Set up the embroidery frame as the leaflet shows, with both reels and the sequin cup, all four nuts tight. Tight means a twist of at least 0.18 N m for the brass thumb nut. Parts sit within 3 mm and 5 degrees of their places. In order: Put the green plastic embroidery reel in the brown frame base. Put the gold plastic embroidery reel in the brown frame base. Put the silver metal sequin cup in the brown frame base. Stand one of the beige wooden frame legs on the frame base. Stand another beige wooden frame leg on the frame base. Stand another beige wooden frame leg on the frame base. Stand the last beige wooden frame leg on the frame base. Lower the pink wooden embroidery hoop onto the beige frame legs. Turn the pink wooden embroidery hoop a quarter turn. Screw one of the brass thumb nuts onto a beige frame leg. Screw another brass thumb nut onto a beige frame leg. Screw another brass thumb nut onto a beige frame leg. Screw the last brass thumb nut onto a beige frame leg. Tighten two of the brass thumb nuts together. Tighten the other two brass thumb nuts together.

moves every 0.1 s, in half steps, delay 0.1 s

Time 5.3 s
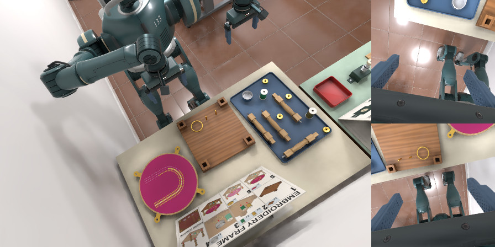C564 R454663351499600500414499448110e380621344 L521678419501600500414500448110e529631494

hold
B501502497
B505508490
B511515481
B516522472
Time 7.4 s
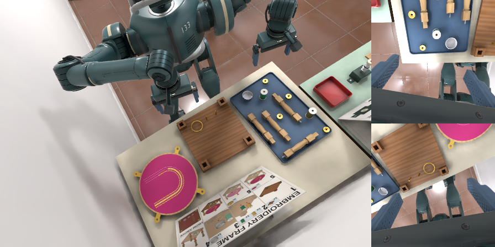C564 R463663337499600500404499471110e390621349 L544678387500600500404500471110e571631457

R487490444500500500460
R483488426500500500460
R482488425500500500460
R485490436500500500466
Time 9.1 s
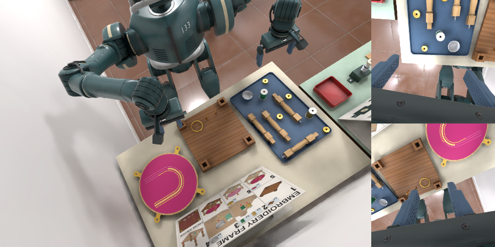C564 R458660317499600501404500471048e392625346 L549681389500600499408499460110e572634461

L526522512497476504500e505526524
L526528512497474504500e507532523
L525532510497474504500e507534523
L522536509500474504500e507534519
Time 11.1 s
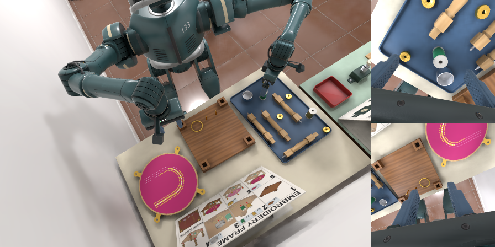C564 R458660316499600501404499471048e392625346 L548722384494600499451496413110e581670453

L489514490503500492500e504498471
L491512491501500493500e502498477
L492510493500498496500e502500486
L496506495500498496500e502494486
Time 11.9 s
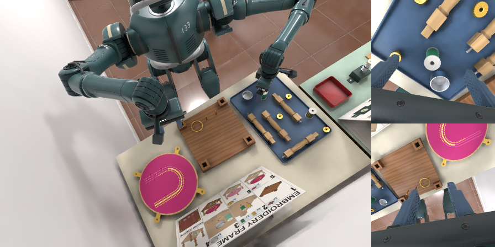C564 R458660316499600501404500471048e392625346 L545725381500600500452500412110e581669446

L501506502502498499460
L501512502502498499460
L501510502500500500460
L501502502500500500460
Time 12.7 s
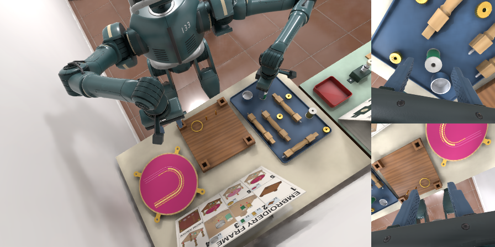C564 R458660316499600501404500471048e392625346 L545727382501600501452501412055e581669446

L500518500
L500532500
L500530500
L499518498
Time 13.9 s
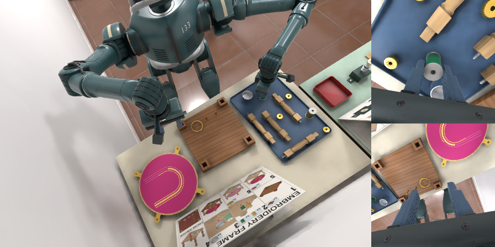C564 R458660316499600501404500471048e392625346 L545733382501600501452501412029e581671446

hold
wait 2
L492468497
L480436492500504500500
L445434478500512500500
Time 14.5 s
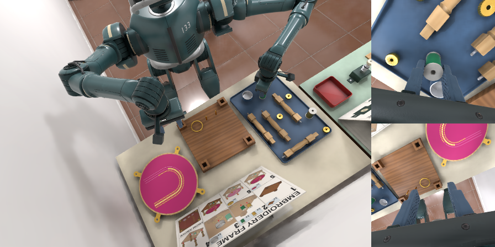C564 R458660317499600501404500471048e392625346 L543726381501600500452501413028e581670445

L407450463500522500500
L387464454502528499500e482494369
L382474452502530499500e467488361
R500500500 L379480451500530500500
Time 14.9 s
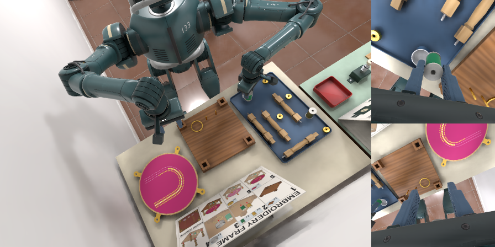C564 R458660316499600501404499471048e392625346 L521717372501600501436502423028e577668418

L379480451499530503500
L380480453499528503500
L385482453500528500500
L395486457500524500500
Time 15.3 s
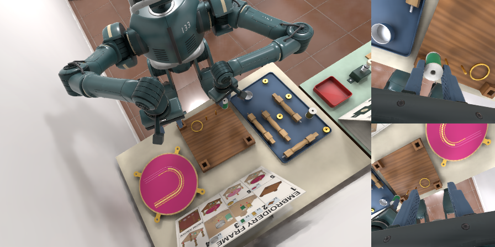C564 R458660316499600501404499471048e392625346 L494713361502600501421502439028e561666392

L409494463498520501500
L437512475499512503500
L464526486499506503500
L486522493
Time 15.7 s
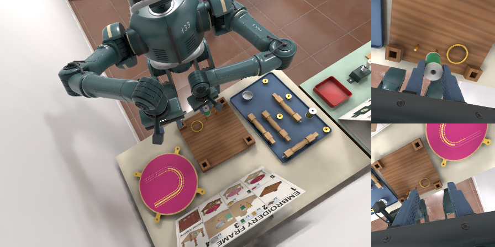C564 R458660316499600501404500471048e392625346 L480715355501600501415502447027e549667381

hold
hold
hold
L500508500497500499500
L500516500496500500500
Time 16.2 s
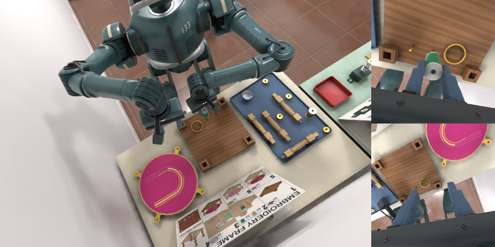C564 R458660316499600501404500471048e392625346 L479716355501600500415501448027e548668381

L500520500
L502520499
L500524500
L500530500
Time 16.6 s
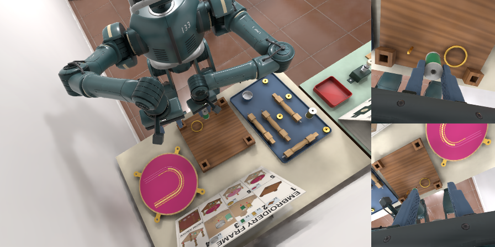C564 R458660316499600501404500471048e392625346 L479720355501600499415500448027e549671381

L500534500
L500534500
L500528500
L500520500
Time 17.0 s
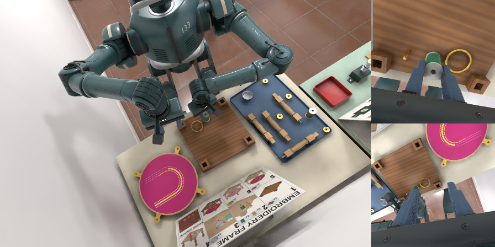C564 R458660316499600501404500471048e392625346 L479728355501600499415500448027e549674381

L500510500
hold
hold
L500500500
hold
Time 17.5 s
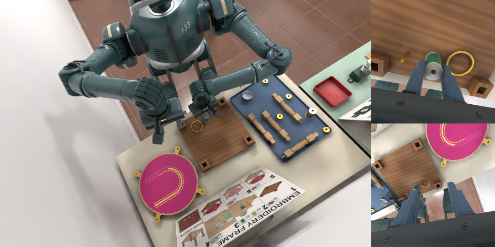C564 R458660316499600501404500471048e392625346 L480729355501600499415500448027e549675381

hold
hold
L500500500500500500514
hold
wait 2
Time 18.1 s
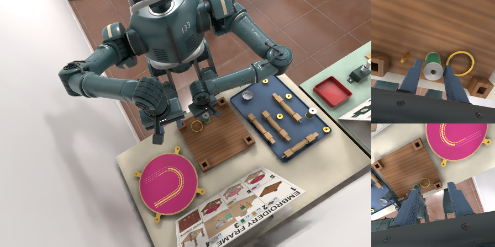C564 R458660316499600501404500471048e392625346 L480729355501600499415500448041e549675382

L500498500
L500474500500498500500
L503444501500496500500
L531430501500480500500
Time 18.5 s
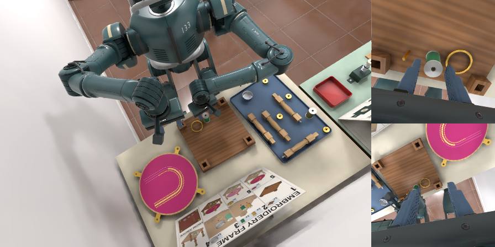C564 R458660316499600501404500471048e392625346 L480723355501600499416500446041e549672381

L567432501500460500507
L599452499500442500500
L617476499502430499500
L623494499502424499500
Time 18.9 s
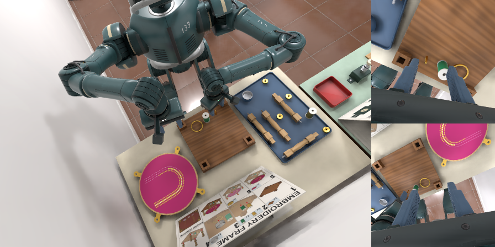C564 R458660316499600501404500471048e392625346 L499713355501600499443500417048e562667393

L624500500500422500500
L624500500500422500500
L623500499500424500500
L623500499500424500500
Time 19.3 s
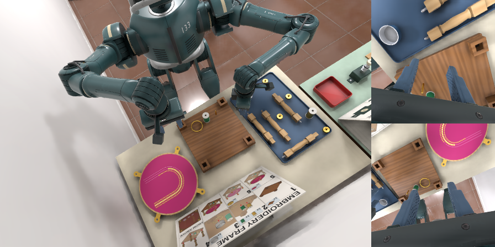C564 R458660316499600501404500471048e392625346 L526712355501600500499500400048e574668411

L625500498500424500500e527496567
L625500498500424500500e520492557
L625500498499424498500
L625500498499424498500
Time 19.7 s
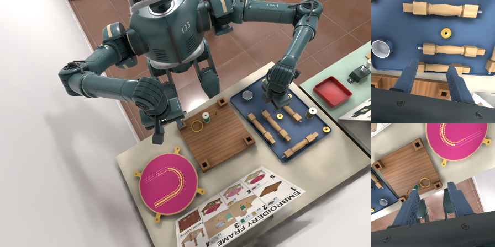C564 R458660316499600501404500471048e392625346 L554712355500600501554500416048e579667424

L625500498499424498500
L623502499499426498500
L619508499499428498500
L597528498499442498500
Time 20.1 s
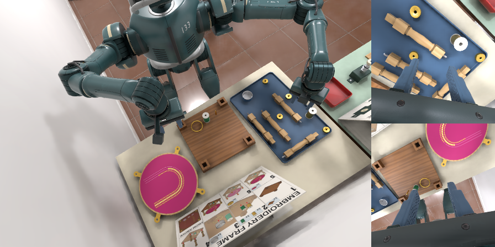C564 R458660316499600501404500471048e392625346 L581713356500600501591500458048e580667429

L568548499500460500500
L537554498500478500500
L514550498499492498500
L502534499
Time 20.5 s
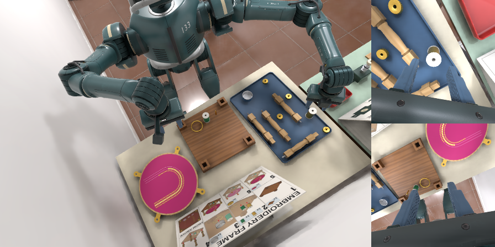C564 R458660316499600501404500471048e392625346 L591724356500600501597500477048e580670429

hold
hold
hold
hold
L500522500
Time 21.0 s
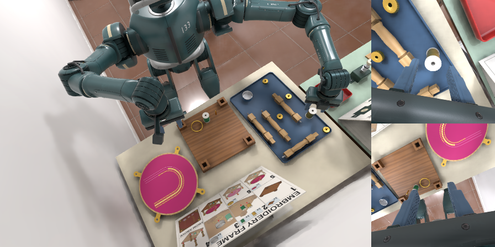C564 R458660316499600501404500471048e392625346 L590725356500600501597500477048e580671429

L500542500501500502500
L500540500
L499522498
L500508500
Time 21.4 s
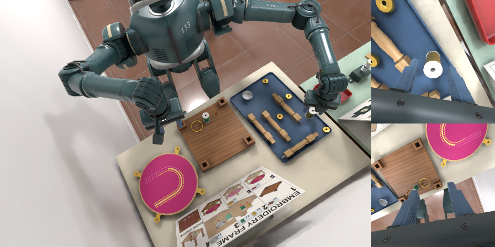C564 R458660316499600501404500471048e392625346 L591732356500600501597501477048e579673428

L500502500
hold
L500500500500500500460
L500500500500500500460
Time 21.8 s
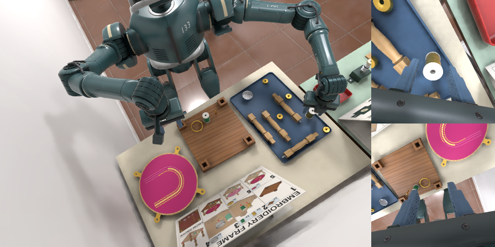C564 R458660316499600501404500471048e392625346 L591733356500600501597500477045e579673428

L500500500500500500460
L500500500500500500464
hold
hold
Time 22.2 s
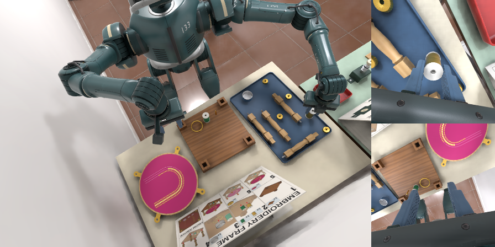C564 R458660316499600501404500471048e392625346 L591733356500600501597500477028e579673428

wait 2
L491468500
L476436500500504500500
L438436505500520500500e503476507
L398454509500538500500e503480505
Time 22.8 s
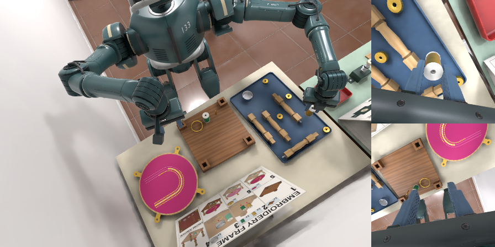C564 R458660316499600501404500471048e392625346 L584723356500600501596500470028e580670430

L376470510500548500500
L369480509501552502500
L367484508501554502500
L367486508501554502500
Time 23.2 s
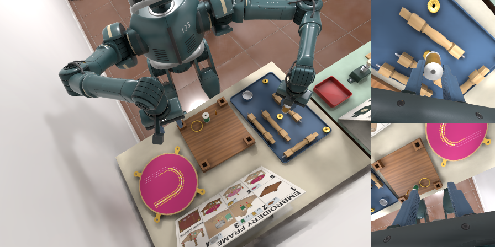C564 R458660316499600501404500471048e392625346 L556717357500600500578500437028e579669427

L367486508501554502500
L367486510501554502500
L367486510500554500500e474490428
L369486509502554499500
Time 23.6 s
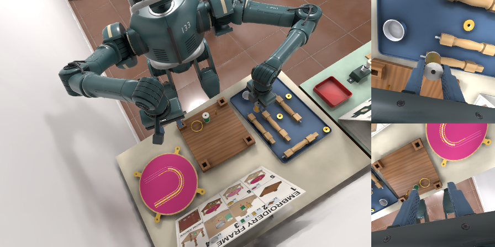C564 R458660316499600501404499471048e392625346 L528714359501600500547500412028e575668415

L371486508503552501500
L373488508501550502500
L386492508498542501500
L403498506500532500500
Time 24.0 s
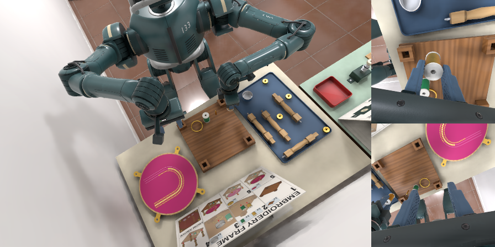C564 R458660316499600501404499471048e392625346 L500712360501600500512500401028e564667396

L434514505501518502500
L461526503501508502500
L485522501
L496508500
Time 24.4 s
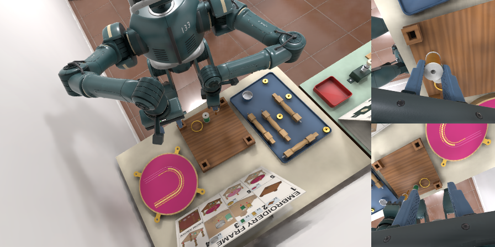C564 R458660316499600501404499471048e392625346 L490716361501600501503501400028e558669389

hold
hold
L500510500498500501500
L500518500
L500520500
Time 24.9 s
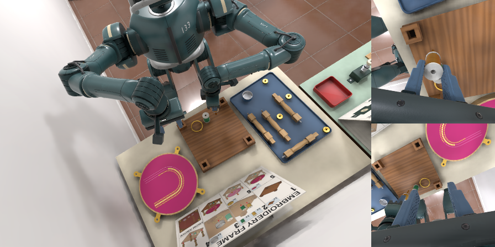C564 R458660316499600501404500471048e392625346 L490717361501600500503500400028e558670389

L500520500
L500526500
L500530500
L500534500e501508502
